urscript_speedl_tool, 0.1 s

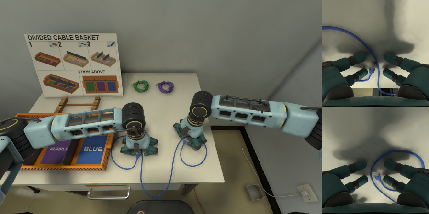R 112 566 268, -8 99 -7, 65 0 -76, 31, tips 19 -23 109, 19 24 109, -19 24 110, -19 -24 109. L -82 566 212, 0 99 -10, 100 0 -1, 31, tips 19 24 109, 19 -24 110, -19 -24 109, -19 24 109. Base. Head 0 52. Camera 1322, 0 79 62, 100 0 0

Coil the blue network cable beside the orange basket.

speedl(in_tool([0.000, 0.000, 0.000, 0.00, 0.00, 0.00]), a=5) # right
rq_move(202) # right
set_thumb([0.000, 0.020, 0.006]) # right
set_index([0.000, -0.018, 0.007]) # right
set_middle([0.000, -0.016, 0.002]) # right
set_ring([0.000, 0.017, 0.007]) # right
speedl(in_tool([0.000, 0.000, 0.000, 0.00, 0.00, 0.00]), a=5) # left
rq_move(201) # left
set_thumb([0.000, -0.026, 0.001]) # left
set_index([0.000, 0.018, 0.002]) # left
set_middle([0.000, 0.023, 0.002]) # left
set_ring([0.000, -0.018, 0.002]) # left
set_base([0.000, 0.000, 0.00])
set_head([0.00, 0.00])
